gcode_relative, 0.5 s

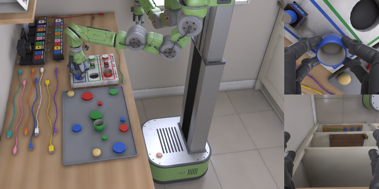R 188 -543 -4, 0 0 -100, 0 100 0, 126, tips 18 -74 147, 18 74 147, -18 74 147, -18 -74 147. L 609 37 55, 0 0 -100, -72 70 0, 27, tips 19 21 146, 18 -22 146, -18 -23 146, -18 23 146. Base. Camera 551 1483 1157, -15 -74 -66, -98 17 3

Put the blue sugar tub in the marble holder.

T2 G91 G1 X1.7 Y-0.8 Z-7.0 A0.0 B0.0 C0.0 S12.0
T2 M100 (ring) 0.0 0.9 0.9
